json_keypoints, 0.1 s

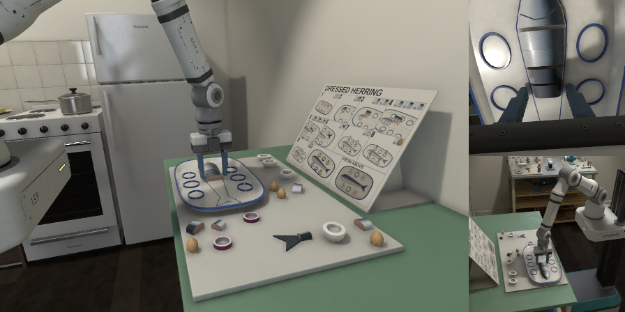R 511 264 40, 1 0 -100, 100 -2 1, 56. Camera 350 -506 327, 27 92 -29, 95 -29 -4
{"arm": {"points": [510.1, 263.8, 160.1, 473.3, 265.1, 39.7, 549.4, 263.8, 40.5]}}

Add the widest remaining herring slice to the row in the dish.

{"arm": {"points": [511.4, 262.3, 181.8, 476.1, 264.1, 61.5, 549.2, 261.6, 62.2]}}
